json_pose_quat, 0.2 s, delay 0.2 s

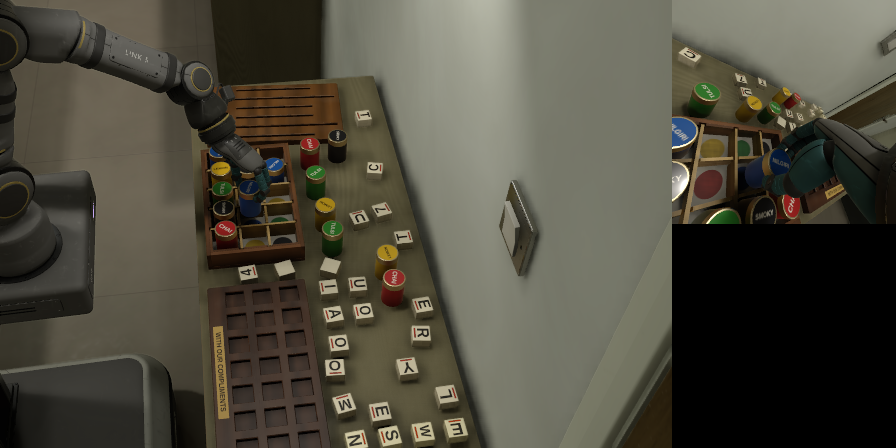R 465 31 109, -1 0 -100, 70 -71 0, 32, tips 13 16 105, 18 61 105, 4 61 106. Base. Camera 409 -987 1139, 14 66 -74, 98 -17 3
{"arm": {"position": [0.465, 0.031, 0.109], "rotation": [0.001, -0.926, -0.378, 0.002], "gripper": 0.032, "thumb": [0.013, 0.016, 0.105], "index": [0.018, 0.061, 0.105], "middle": [0.004, 0.061, 0.106]}, "base": [0.000, 0.000, 0.000]}

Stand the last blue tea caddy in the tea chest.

{"arm": {"position": [0.467, 0.031, 0.079], "rotation": [0.002, -0.926, -0.378, -0.004], "gripper": 0.018, "thumb": [0.014, 0.029, 0.103], "index": [0.018, 0.053, 0.104], "middle": [0.004, 0.057, 0.104]}}
